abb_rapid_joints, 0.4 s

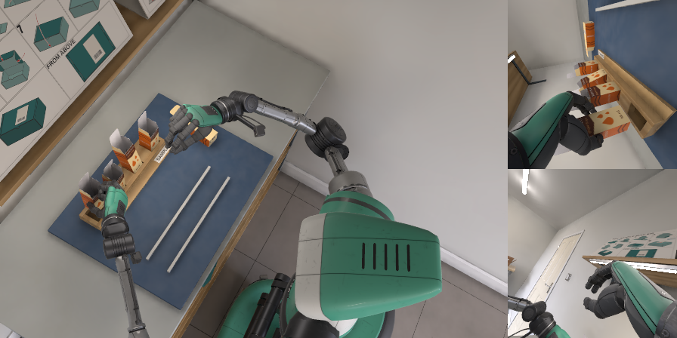R joints 64 56 -28 106 129 -35 -30, 533 -113 1250, 32 83 -45, 32 35 88, 14, tips 15 32 124, 24 61 125, 6 61 125, -10 40 66, -22 39 60. L joints 82 30 -70 81 72 -33 -67, 701 0 996, 85 -8 -52, 9 100 -1, 37, tips 15 -21 124, 23 -73 125, 6 -73 125, -11 -43 56, -22 -41 51. Torso joints 221. Base. Camera 273 420 2336, 6 -47 -88, -90 -41 16
T_ROB_R: MoveAbsJ [64.2,55.8,-27.9,106.0,128.6,-35.0,-30.4], vmax, fine, tool0;
T_ROB_R: g_MoveTo 13.6;
T_ROB_R: Set_thumb [14.6,32.3,124.3];
T_ROB_R: Set_index [24.1,60.8,125.1];
T_ROB_R: Set_middle [6.5,61.1,125.3];
T_ROB_R: Set_ring [-9.9,39.9,65.9];
T_ROB_R: Set_little [-21.6,38.7,59.9];
T_ROB_L: MoveAbsJ [81.7,29.5,-69.9,81.1,71.7,-32.9,-67.2], vmax, fine, tool0;
T_ROB_L: g_MoveTo 36.8;
T_ROB_L: Set_thumb [14.9,-21.5,124.2];
T_ROB_L: Set_index [23.1,-73.2,124.8];
T_ROB_L: Set_middle [6.3,-73.4,124.8];
T_ROB_L: Set_ring [-10.6,-42.7,55.9];
T_ROB_L: Set_little [-21.9,-41.4,50.8];
Set_torso [220.8];
Set_base [0.0,0.0,0.0];

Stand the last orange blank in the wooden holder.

T_ROB_R: MoveAbsJ [64.3,55.8,-28.0,106.0,128.5,-34.9,-30.3], vmax, fine, tool0;
T_ROB_R: g_MoveTo 14.2;
T_ROB_R: Set_thumb [15.1,32.7,124.8];
T_ROB_R: Set_index [24.2,60.9,125.1];
T_ROB_R: Set_middle [6.5,61.4,125.6];
T_ROB_R: Set_ring [-10.0,39.9,65.9];
T_ROB_R: Set_little [-21.3,38.6,59.9];
T_ROB_L: MoveAbsJ [81.2,30.0,-69.9,81.5,71.9,-32.8,-67.3], vmax, fine, tool0;
T_ROB_L: g_MoveTo 21.9;
T_ROB_L: Set_thumb [16.4,-39.6,120.1];
T_ROB_L: Set_index [22.3,-64.5,123.1];
T_ROB_L: Set_middle [5.8,-65.5,122.8];
T_ROB_L: Set_ring [-10.3,-42.7,56.0];
T_ROB_L: Set_little [-21.5,-41.4,50.8];
Set_base [0.0,-0.1,0.0];
